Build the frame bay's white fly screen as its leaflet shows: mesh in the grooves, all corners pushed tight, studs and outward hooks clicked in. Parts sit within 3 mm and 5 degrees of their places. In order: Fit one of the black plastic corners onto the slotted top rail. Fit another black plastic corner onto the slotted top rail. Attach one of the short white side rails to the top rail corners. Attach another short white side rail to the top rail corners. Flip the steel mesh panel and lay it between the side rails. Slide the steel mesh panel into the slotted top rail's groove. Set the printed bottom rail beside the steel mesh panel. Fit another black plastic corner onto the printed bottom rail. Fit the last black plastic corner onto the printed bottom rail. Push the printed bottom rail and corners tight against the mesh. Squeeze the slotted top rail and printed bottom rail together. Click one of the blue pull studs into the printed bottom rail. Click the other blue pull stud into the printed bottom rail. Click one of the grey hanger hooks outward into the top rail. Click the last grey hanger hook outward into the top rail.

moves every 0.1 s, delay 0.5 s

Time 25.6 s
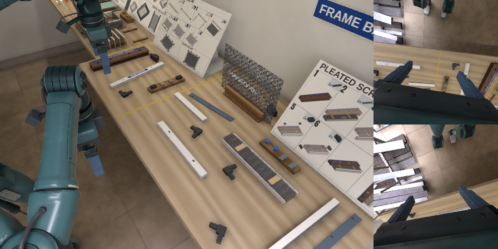C545 R446625354500600500455500589110e448601286 L438611437501600499456501590110e376566479

hold
B503498500
B511493501
B523485501
B534478502
B542473502
B547469503
B550467503
B551467503
B548469502
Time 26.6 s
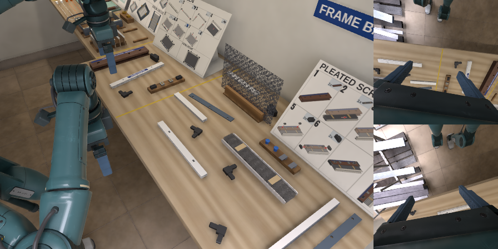C545 R456625354500600500455500589110e459601285 L448611436501600499456501590110e386566478

B542473502
B533478502
B524485502
B513492501
hold
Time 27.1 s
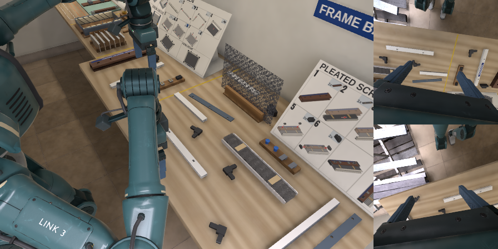C545 R485625351500600500454500589110e484601283 L476611433501600499455501589110e410566476

hold
hold
hold
hold
hold
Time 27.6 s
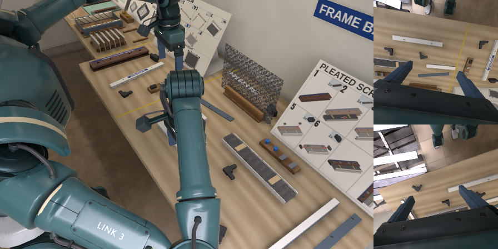C545 R502625350499600500453500589110e504601282 L492611432500600499454501589110e429566474

hold
R505506495500505500460e497496490 L503508499500498500460
R512515489500512500460e493490479 L508518498500496500460
R521527479500522500460e486488465 L514533495500493500460
R529537470500530500463e480492461 L520546493500490500468
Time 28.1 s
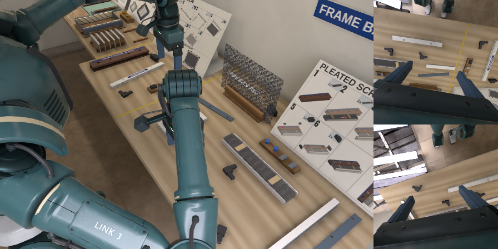C545 R501625350500600500453500589110e504601282 L491611432501600499455501589110e429566474

R533544465500535500500 L523555492500489500500
R535546464500537499500 L525558492500488500500
R533545466500535499500 L525560493501487500500
R529542470500531499500 L525559493501487499500
R520540479500522499500 L523556493500489499500
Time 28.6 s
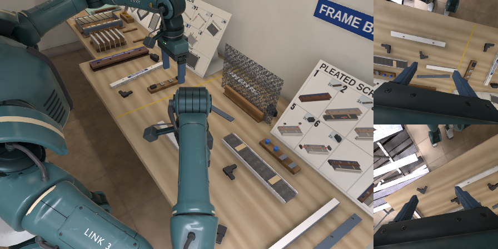C545 R509636342499600500482500598082e498597269 L497624430500600499446501584078e434572471

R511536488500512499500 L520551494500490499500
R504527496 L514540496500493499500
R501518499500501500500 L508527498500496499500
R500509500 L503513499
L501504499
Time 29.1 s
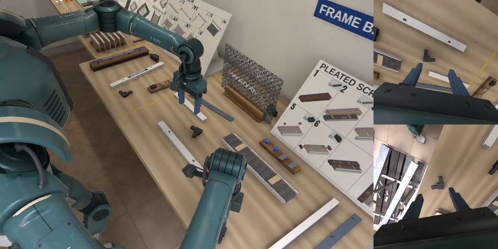C545 R524660325499600500540500592063e490598259 L510656426500600500428500570064e444588460

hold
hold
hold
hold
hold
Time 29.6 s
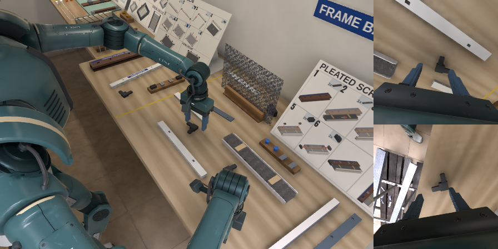C545 R525668324500600500544500590063e489601260 L514668425500600500423501564064e447595455

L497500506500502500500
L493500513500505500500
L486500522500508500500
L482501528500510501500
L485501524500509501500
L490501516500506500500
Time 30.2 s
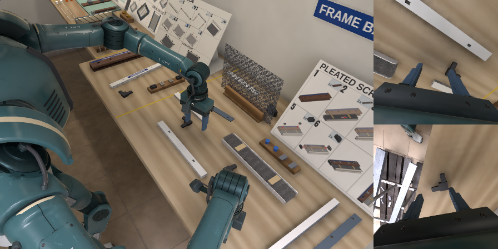C545 R525668324500600500543500590063e489601260 L514668425501600500423501564064e447595455

L495500508
hold
hold
hold
hold
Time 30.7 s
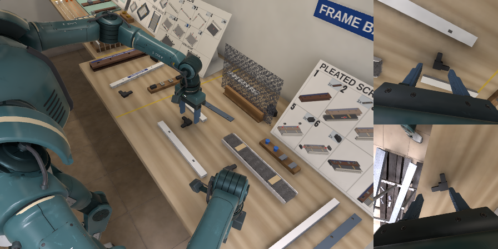C545 R525668324500600500543500590063e489601260 L507668436500600500434500575064e440594465

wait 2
R500503502 L499504501500501500500
R501507505500499499500 L499507501
R502510507 L498510502500501500500
R503511506501498500500 L498511502
R502513503 L499512501
R500515501500500500500 L500513500
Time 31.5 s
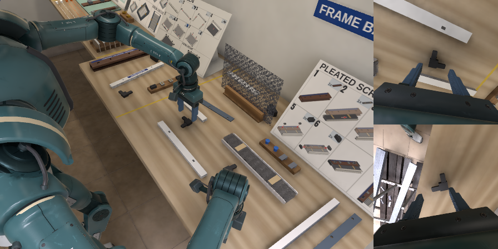C545 R525668324500600500543500590063e489601260 L506668438501600500434500576064e439594465

R500513500 L500511500
R500509500 L500507500
L500503500
hold
R500500500
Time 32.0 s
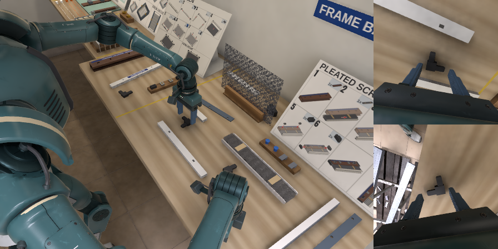C545 R526673327500600501541499591063e490604262 L506674439501600500436500576064e439597465

R500500500500500500460 L500500500500500500460
R500500500500500500460 L500500500500500500460
R500500500500500500460 L500500500500500500460
R500500500500500500460 L500500500500500500460
R500500500500500500490 L500500500500500500490
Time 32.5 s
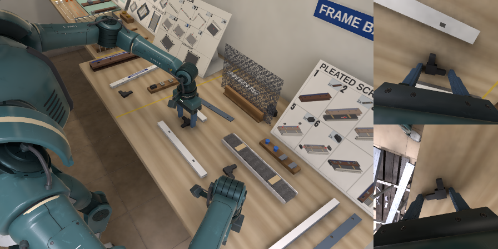C545 R526677327500600501542499591063e490605263 L506677439501600500436501576064e439598464

R500500500500500500490 L500500500500500500490
R500500500500500500490 L500500500500500500490
hold
hold
hold
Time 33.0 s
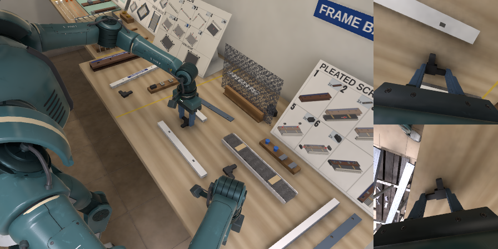C545 R526677327500600500542499591047e490605263 L506677439501600500436500576047e439598464

hold
R500494500 L500492500
R500487500 L500482500
R500476500 L500468500
R500467501 L498460500500497500500
R499465506500503500500 L490466502500487501500
R498470514500506500500 L480479503499476501500
R497482527500512500500 L471490505500465500500e478488520
R495491540500519500500 L464497506500458500500
R493497550500524500500 L460500507500454500500
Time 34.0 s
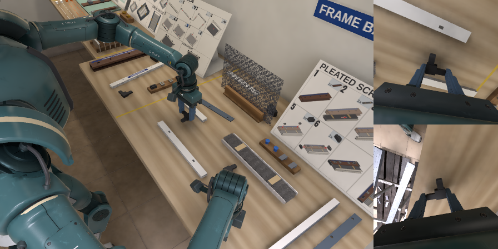C545 R526668327501600501542499591047e490602261 L505665439501600500434501575047e438592467

R492500554500525500500 L460500507500452500500
R492504550501523500500 L461500506500453501500
R494507541501519500500 L462502505500455501500
R497515526501513500500 L469508504500464500500
R498523514500507499500 L478516503500474500500
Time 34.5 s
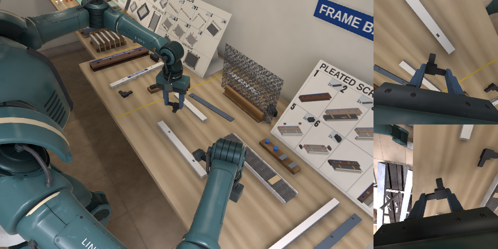C545 R525659344501600500565500576047e498607273 L489659442501600500402501520047e425587478

R499529505 L489527502500486501500
R500530501 L496534500
R500523500 L500529500500499500500
R500514500 L500519500
R500506500 L500510500
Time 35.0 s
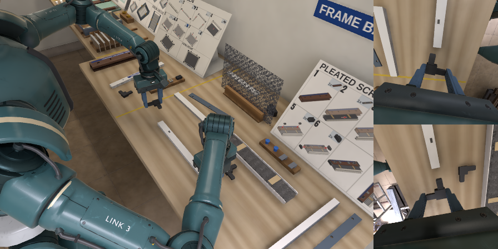C545 R522664362500600500584500554047e502613289 L473661445501600500411501454047e413588485

hold
hold
hold
hold
hold
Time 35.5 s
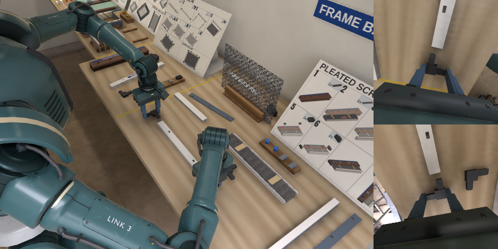C545 R522675362501600500585499553047e500618290 L471675445500600500415500447047e412595484

hold
R500501500 L500501499
R499503501500500501500 L501502498
R498504502 L501504497
R497505502500499500500 L502505496
R498504502500499500500 L501504496499500499500
R498502502 L501502497
R498501503 L502500497
R497500504 L503500496
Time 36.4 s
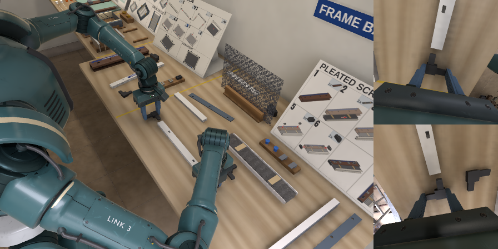C545 R522676363500600500585500553047e500618290 L471676444500600500415500447047e413595484

R496500505 L504500494e508497497
R495500507 L504500494e509498496
R495500508 L505500493
R495500508 L505500491
R495500508 L506499491
